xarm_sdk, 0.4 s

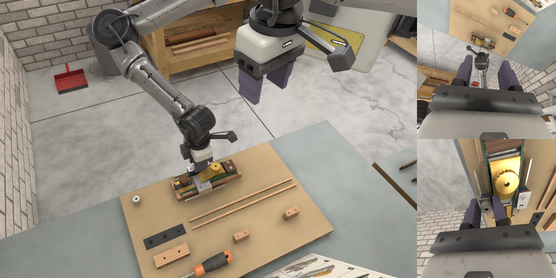R 375 -178 83, 0 -1 -100, 57 82 0, 27. L 439 -1 502, 0 0 -100, 93 -36 0, 52. Base. Camera 807 115 808, -56 -33 -76, -52 86 0
right.set_servo_cartesian([375.2, -178.1, 83.3, -179.8, 0.4, 145.3])
right.set_gripper_position(244)
left.set_servo_cartesian([439.1, -1.1, 502.1, 180.0, -0.2, 68.9])
left.set_gripper_position(469)
base.move(0.0, 0.0, 0.0)

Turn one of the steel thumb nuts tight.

right.set_servo_cartesian([376.0, -178.0, 83.6, -179.8, 0.4, 200.8])
left.set_servo_cartesian([439.3, -1.1, 501.9, 180.0, -0.2, 68.9])
base.move(0.0, 0.1, 0.0)
